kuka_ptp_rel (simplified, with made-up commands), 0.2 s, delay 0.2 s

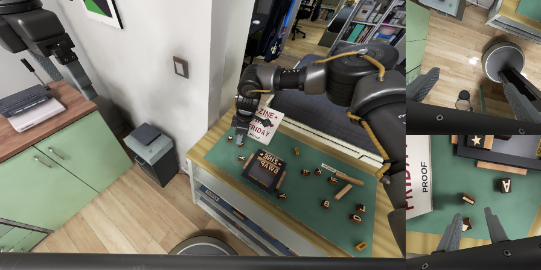R joints 96 14 -118 80 -67 11 82, 575 -157 74, -3 -2 -100, -97 25 2, 37. L joints 156 33 -125 115 -75 50 131, 410 271 450, 0 0 -100, -52 -86 0, 110. Torso joints 685. Camera 127 1 631, 64 1 -77, 1 -100 0

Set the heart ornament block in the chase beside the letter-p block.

R: PTP_REL {A1 -0.83, A2 -1.30, A3 -0.59, A4 -2.74, A5 0.57, A6 0.98, A7 -1.99}
L: PTP_REL {A1 0.02, A2 0.05, A3 -0.03, A4 0.02, A5 0.00, A6 -0.01, A7 -0.03}
